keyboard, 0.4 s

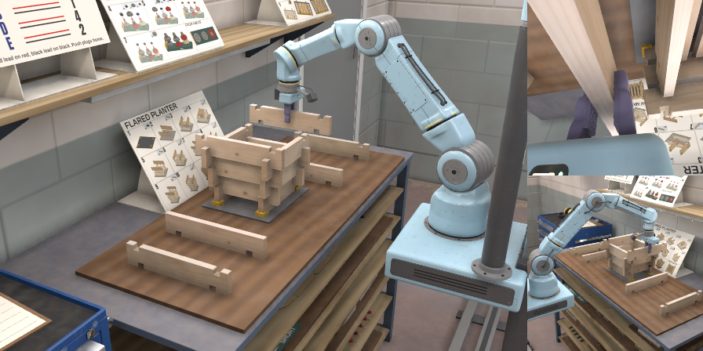R 79 566 1820, 0 100 0, -48 0 -88, 16. Base. Camera 795, 0 39 92, 100 0 0

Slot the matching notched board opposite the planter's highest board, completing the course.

> a43 r22 s47 x16
